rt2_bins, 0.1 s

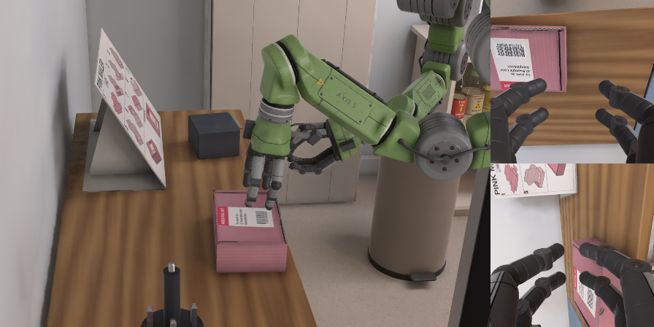R 356 -143 134, 93 -2 -37, -37 1 -93, 15, tips 18 -16 147, 18 16 147, -18 16 147, -18 -16 147. L 462 121 191, 15 -1 -99, 3 100 0, 56, tips 18 36 147, 18 -36 147, -18 -35 146, -18 36 147. Base. Camera 625 1356 866, -10 -89 -45, -100 9 3

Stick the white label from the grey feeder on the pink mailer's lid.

0 128 127 133 128 128 128 222 128 127 128 128 129 128 128 129 128 128 127 128 128 128 128 128 128 128 142 128 128 128 128 128 128 128 128 128 128 128 128 128 128 128
